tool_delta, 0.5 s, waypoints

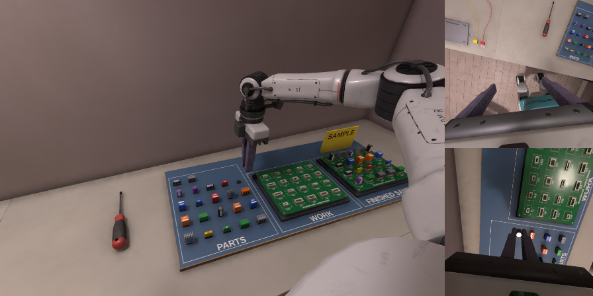R 79 436 537, -1 100 0, 31 1 -95, 14. L -284 126 30, 0 100 0, 74 0 67, 128. Base. Head -42 34. Camera 522, 0 57 82, 100 0 0

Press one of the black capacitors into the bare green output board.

R559517487499501500486 L500500500500500500500 B500500500 E500500
